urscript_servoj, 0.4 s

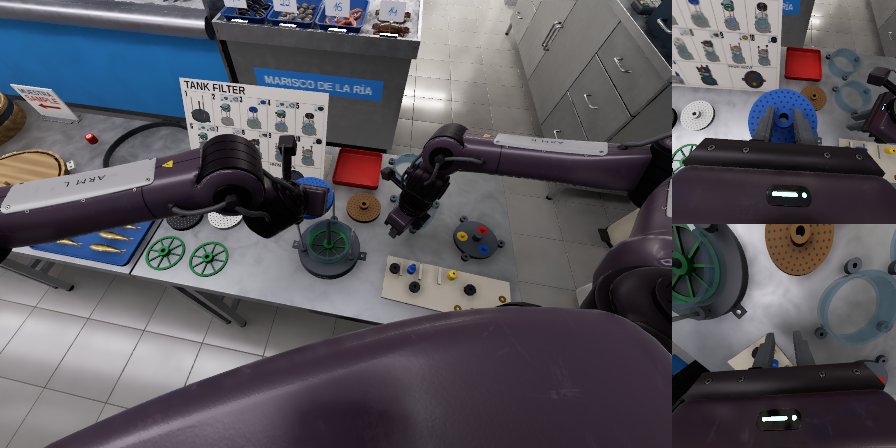R joints 68 65 -92 108 -65 -16 -80, 425 -281 87, 9 5 -99, 47 -88 0, 26. L joints 83 22 -93 114 -61 -47 -39, 486 -71 249, 63 -33 -71, -47 -88 0, 27. Torso joints 874. Base. Head -17 58. Camera 122 -22 710, 50 -15 -85, -29 -96 0
servoj([1.1904, 1.1372, -1.6059, 1.8802, -1.1385, -0.2857, -1.3925]) # right
rq_move(195) # right
servoj([1.4508, 0.3789, -1.6237, 1.9882, -1.0599, -0.8240, -0.6843]) # left
rq_move(192) # left
set_torso([0.874])
set_base([0.000, 0.000, 0.0000])
set_head([-0.2954, 1.0176])

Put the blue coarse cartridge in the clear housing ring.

servoj([1.2201, 1.0024, -1.6259, 1.5341, -1.1950, -0.1770, -1.5645]) # right
servoj([1.3820, 0.2542, -1.7108, 1.9325, -1.0021, -0.9398, -0.6543]) # left
rq_move(212) # left
set_torso([0.876])
set_base([0.000, 0.000, 0.0005])
